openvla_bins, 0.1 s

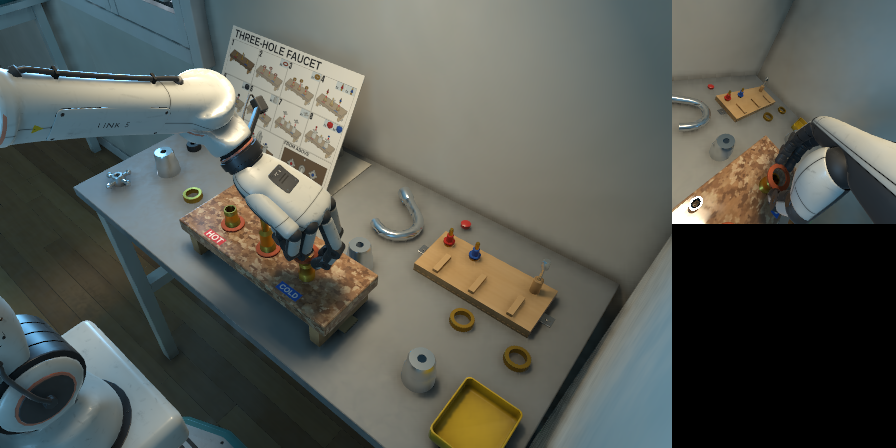R -54 44 844, 1 71 70, 90 29 -32, 40, tips 21 35 176, 34 96 178, 9 96 178, -14 60 80, -31 60 73. Base. Camera 777, -1 -71 -70

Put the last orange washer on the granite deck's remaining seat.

128 128 129 128 128 128 47 128 128 128 128 128 128 128 128 128 128 128 128 128 128 128 128 128 128
